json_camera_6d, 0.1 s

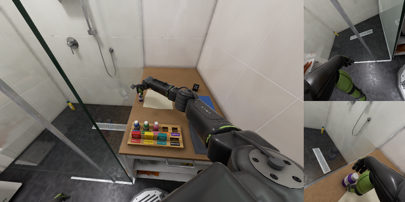R -100 -54 853, -11 69 71, -43 -68 59, 48, tips 15 16 125, 21 78 126, 4 79 125, -13 79 122, -28 81 109. L -404 517 468, 7 84 54, 45 46 -77, 96, tips 15 12 123, 21 -106 124, 4 -106 125, -13 -107 122, -28 -104 102. Base. Head -27 42. Camera 1421, 0 -74 -67
{"right": {"position": [-0.100, -0.054, 0.853], "rotation": [-0.897, 0.241, -0.370, -0.428, -0.681, 0.595], "gripper": 0.048, "thumb": [0.015, 0.016, 0.125], "index": [0.021, 0.078, 0.126], "middle": [0.004, 0.079, 0.125], "ring": [-0.013, 0.079, 0.122], "little": [-0.028, 0.081, 0.109]}, "left": {"position": [-0.404, 0.517, 0.468], "rotation": [0.891, -0.299, 0.340, 0.447, 0.459, -0.768], "gripper": 0.096, "thumb": [0.015, 0.012, 0.123], "index": [0.021, -0.106, 0.124], "middle": [0.004, -0.106, 0.125], "ring": [-0.013, -0.107, 0.122], "little": [-0.028, -0.104, 0.102]}, "base": [0.000, 0.000, 0.000], "head": [-0.471, 0.732]}

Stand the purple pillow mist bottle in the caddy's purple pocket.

{"right": {"position": [-0.100, -0.050, 0.856], "rotation": [-0.897, 0.241, -0.370, -0.428, -0.681, 0.594], "gripper": 0.048, "thumb": [0.015, 0.015, 0.125], "index": [0.021, 0.078, 0.126], "middle": [0.004, 0.079, 0.125], "ring": [-0.013, 0.079, 0.122], "little": [-0.028, 0.081, 0.109]}, "left": {"position": [-0.403, 0.517, 0.468], "rotation": [0.891, -0.299, 0.340, 0.447, 0.459, -0.767], "gripper": 0.096, "thumb": [0.015, 0.012, 0.123], "index": [0.021, -0.106, 0.124], "middle": [0.004, -0.106, 0.125], "ring": [-0.013, -0.107, 0.122], "little": [-0.028, -0.104, 0.102]}, "base": [0.000, 0.000, 0.000], "head": [-0.474, 0.730]}
